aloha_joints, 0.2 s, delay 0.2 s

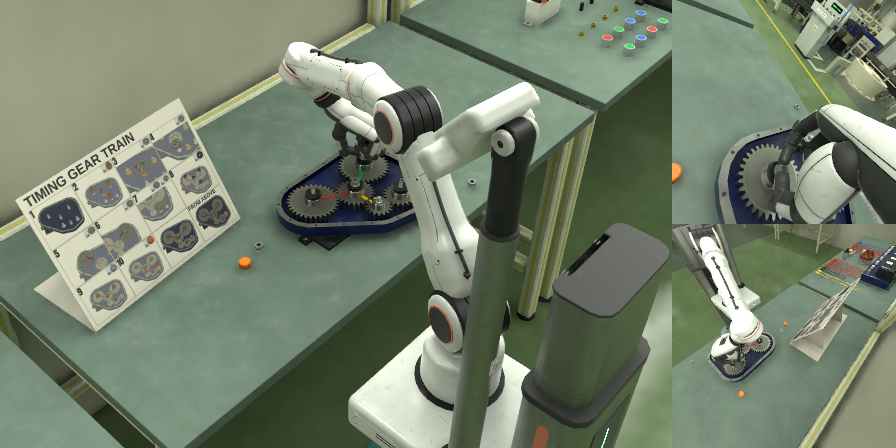R joints 18 33 78 -66 111 93, 566 -294 65, 1 0 -100, -78 -63 0, 1, tips 26 51 154, 31 82 157, 9 64 89, -14 61 79, -31 60 72. Torso joints 370. Base. Camera -486 934 1322, 50 -54 -67, -73 -68 0
[0.314, 0.578, 1.355, -1.156, 1.932, 1.617, 0.01, 0.026, 0.051, 0.154, 0.031, 0.082, 0.157, 0.009, 0.064, 0.089, -0.014, 0.061, 0.079, -0.031, 0.060, 0.072, 0.370, 0.000, 0.000, 0.000]

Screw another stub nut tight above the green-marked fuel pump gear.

[0.396, 0.818, 0.967, -1.277, 2.518, 1.671, 0.00, 0.032, 0.070, 0.145, 0.030, 0.061, 0.143, 0.009, 0.064, 0.089, -0.015, 0.062, 0.079, -0.031, 0.060, 0.072, 0.370, 0.000, 0.000, -0.001]
